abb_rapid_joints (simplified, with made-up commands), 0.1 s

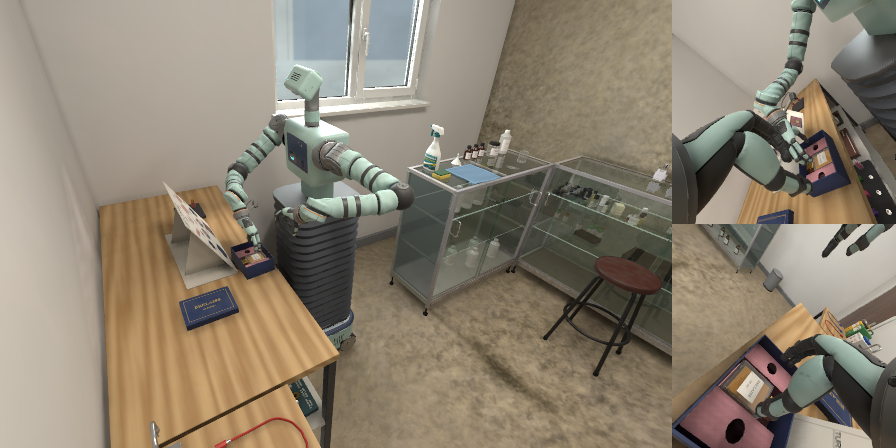R joints 57 6 -61 81 84 -72 -1, 359 168 95, -1 2 -100, -6 100 2, 64, tips 13 1 105, 18 77 105, 3 78 105. L joints -32 80 24 126 148 -63 -50, 277 309 232, 11 -32 -94, -31 89 -34, 33, tips 12 0 104, 16 -27 85, 1 -64 103. Torso joints 350. Base. Camera 698 1247 864, -48 -71 -51, -84 54 5
T_ROB_R: MoveAbsJ [56.6,6.3,-60.9,81.1,84.3,-71.9,-1.3], v10, fine, tool0;
T_ROB_R: g_MoveTo 63.8;
T_ROB_R: Set_thumb [12.6,1.1,104.8];
T_ROB_R: Set_index [17.8,77.4,105.3];
T_ROB_R: Set_middle [3.4,77.5,105.3];
T_ROB_L: MoveAbsJ [-31.9,79.8,23.9,126.1,148.0,-63.1,-50.1], v10, fine, tool0;
T_ROB_L: g_MoveTo 32.8;
T_ROB_L: Set_thumb [12.4,-0.1,104.5];
T_ROB_L: Set_index [16.4,-27.4,84.6];
T_ROB_L: Set_middle [1.0,-63.5,102.8];
Set_torso [349.7];
Set_base [0.0,0.0,0.0];

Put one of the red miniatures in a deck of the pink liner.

T_ROB_R: MoveAbsJ [56.9,5.5,-61.0,80.3,84.1,-71.9,-1.2], v40, fine, tool0;
T_ROB_R: g_MoveTo 64.1;
T_ROB_R: Set_thumb [12.7,1.7,104.8];
T_ROB_R: Set_index [17.8,77.7,105.3];
T_ROB_R: Set_middle [3.4,77.8,105.3];
T_ROB_L: MoveAbsJ [-32.2,79.3,24.1,125.3,148.7,-64.1,-50.7], v40, fine, tool0;
T_ROB_L: g_MoveTo 32.6;
T_ROB_L: Set_thumb [12.6,0.1,104.5];
T_ROB_L: Set_middle [0.8,-62.6,102.6];
Set_base [-0.7,10.8,0.0];
